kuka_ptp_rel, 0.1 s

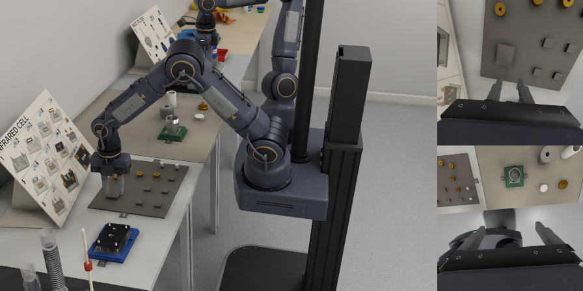R joints -26 -1 -1 105 -18 85 28, 329 -174 314, 0 0 -100, 0 -100 0, 110. L joints -1 40 -13 90 -15 49 98, 513 285 61, 0 0 -100, -99 -12 0, 33. Torso joints 482. Base. Camera -25 1389 900, 17 -85 -50, -98 -20 1

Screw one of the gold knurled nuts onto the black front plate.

L: PTP_REL {A1 -2.38, A2 2.08, A3 -0.09, A4 -1.97, A5 0.48, A6 1.12, A7 2.84}
